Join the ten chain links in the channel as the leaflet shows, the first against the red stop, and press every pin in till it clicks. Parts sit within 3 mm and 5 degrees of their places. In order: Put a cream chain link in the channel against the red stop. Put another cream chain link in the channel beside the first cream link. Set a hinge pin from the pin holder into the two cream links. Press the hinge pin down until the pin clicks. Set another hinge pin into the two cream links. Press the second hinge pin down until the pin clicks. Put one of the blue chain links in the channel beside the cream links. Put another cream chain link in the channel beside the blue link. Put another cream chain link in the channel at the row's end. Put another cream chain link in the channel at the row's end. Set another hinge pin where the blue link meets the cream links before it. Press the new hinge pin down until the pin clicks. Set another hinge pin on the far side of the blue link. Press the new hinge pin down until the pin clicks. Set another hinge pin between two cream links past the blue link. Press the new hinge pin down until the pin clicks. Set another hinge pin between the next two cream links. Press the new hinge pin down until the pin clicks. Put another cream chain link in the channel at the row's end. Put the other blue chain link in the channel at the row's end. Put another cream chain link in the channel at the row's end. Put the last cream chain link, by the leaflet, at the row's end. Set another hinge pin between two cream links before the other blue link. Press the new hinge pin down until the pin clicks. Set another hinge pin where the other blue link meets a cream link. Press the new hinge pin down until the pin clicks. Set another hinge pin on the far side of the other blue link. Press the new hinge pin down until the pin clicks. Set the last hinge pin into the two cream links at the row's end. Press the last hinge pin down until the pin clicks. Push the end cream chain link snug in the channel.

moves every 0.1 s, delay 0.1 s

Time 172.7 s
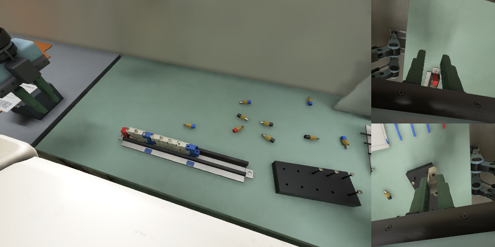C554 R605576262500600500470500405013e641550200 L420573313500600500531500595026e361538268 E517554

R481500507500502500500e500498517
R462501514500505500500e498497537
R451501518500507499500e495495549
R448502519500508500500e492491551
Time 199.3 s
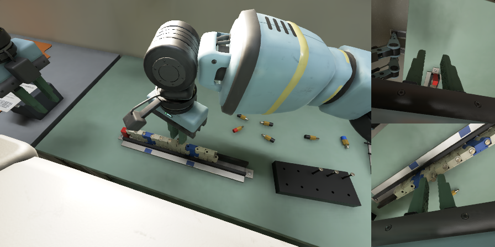C554 R498587299500600500420500560016e572537282 L420573313500600500531500595026e361538268 E517554

hold
hold
hold
R500505500
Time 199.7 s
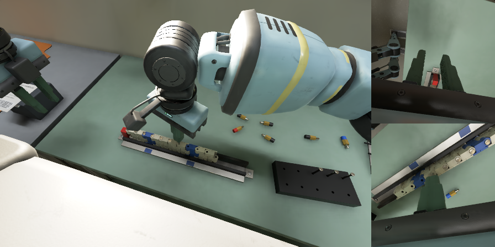C554 R498587299500600500420500560000e572537282 L420573313500600500530500595026e361538268 E517554

R500510500
R501513500
R501516500
R500518500
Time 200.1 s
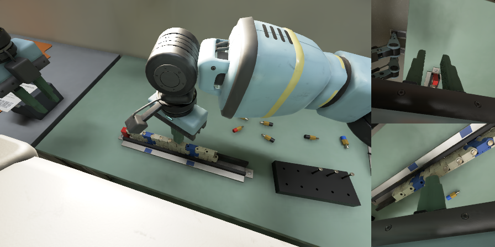C554 R498590299500600500420500560000e573538282 L420573313500600501530500595026e361538269 E517554

R500517500
R500512500
R501508500
hold
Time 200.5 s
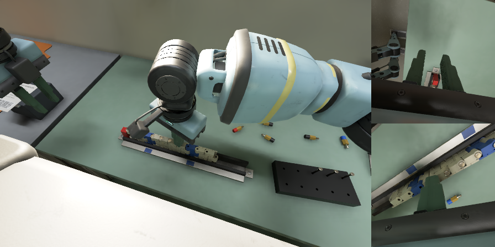C554 R497594299500600500420500560000e573541282 L420573313500600501530500595026e361538269 E517554

hold
R501495500
R504483500
R517480497
R534487493500500500522e532491492
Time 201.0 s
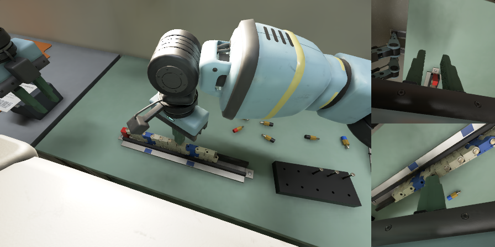C554 R499589299500600500420500560000e573539281 L420573313500600500530500595026e361538268 E517554

R546495491e544495487
R551499490
R552501490
R552501490
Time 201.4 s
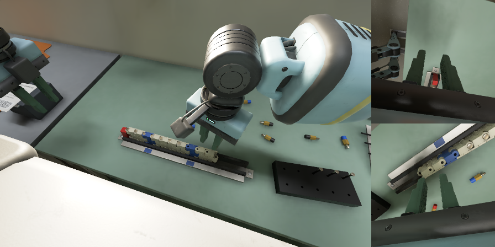C554 R519587295500600500420500560022e591537276 L420573312500600500530500595026e360538268 E517554

R552501490
R552502489e544500468
R552502489
R552502490
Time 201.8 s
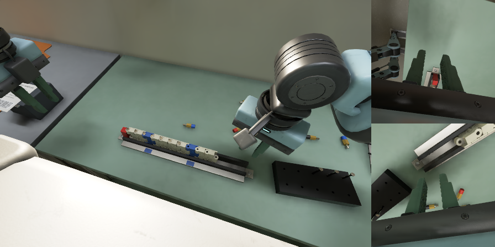C554 R542588290500600500420500560022e611539264 L420573313500600500530500595026e361538268 E517554

R552502490500500499500
R552502490
R552503490
R551504490e525500456
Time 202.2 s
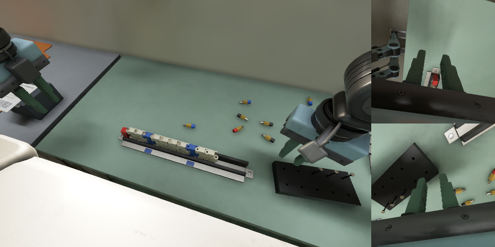C554 R564589286500600500420500560022e627540246 L420573313500600500531500595026e361538268 E517554

R545504491
R536503493
R521502497
R507501499
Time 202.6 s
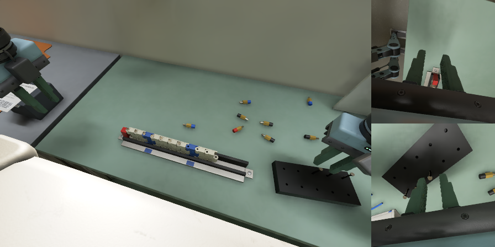C554 R582590283500600500420500560022e636541229 L420573313500600500531500595026e360538268 E517554

hold
R500500500
R500502500
R500511500
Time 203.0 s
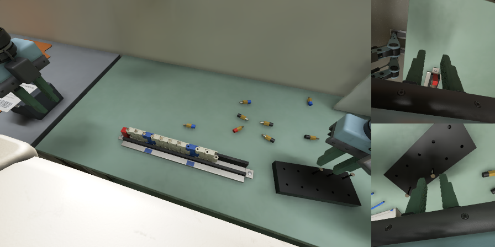C554 R583590283500600500420500560022e637541228 L420573313500600500530500595026e361538268 E517554

R500520500500501500500
R501516501
R501508500
R500502500501500500500
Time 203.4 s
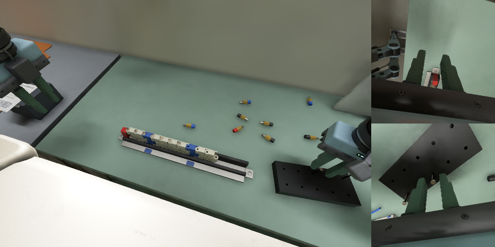C554 R583596283500600499420501560022e637543228 L420573313500600500530500595026e361538268 E517554

hold
hold
R500500500500500500478
hold
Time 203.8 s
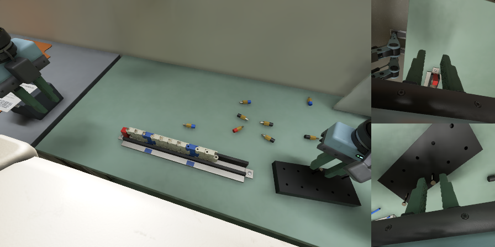C554 R583597283500600500420500560022e637544227 L420573313500600500531500595026e361538268 E517554

hold
hold
R500497500
R500484500
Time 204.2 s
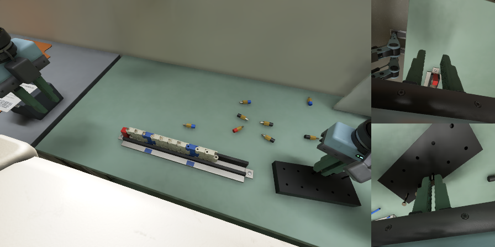C554 R583597283500600500420500560007e637544227 L420573313500600500531500595026e361538268 E517554

R500470500
R500465500e500483501
R499468500
R500481500
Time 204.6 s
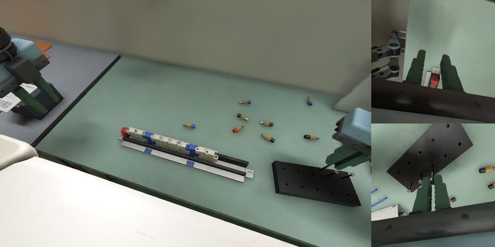C554 R583584283500600501420500560007e637539228 L420573313500600500530500595026e361538268 E517554

R500494500
hold
hold
R480497504
R460495507
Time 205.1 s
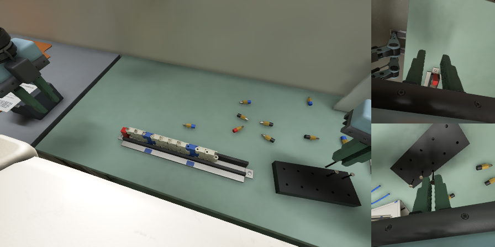C554 R583581283500600500420500560007e636537228 L420573313500600500530500595026e361538268 E517554

R449494510
R446495511e473493546
R444496510e468491546
R444497510500500501500e464493544
